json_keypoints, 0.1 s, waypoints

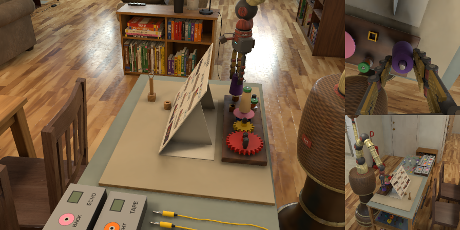R 380 -290 147, 0 0 -100, -1 -100 0, 44. Base. Camera 886 885 751, -16 -83 -53, -98 19 0
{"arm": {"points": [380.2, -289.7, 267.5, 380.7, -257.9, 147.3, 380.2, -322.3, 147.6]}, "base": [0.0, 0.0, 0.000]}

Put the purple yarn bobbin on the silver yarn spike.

{"arm": {"points": [378.5, -288.5, 257.8, 380.2, -251.7, 137.5, 379.6, -327.2, 138.1]}, "base": [0.6, -1.0, 0.000]}
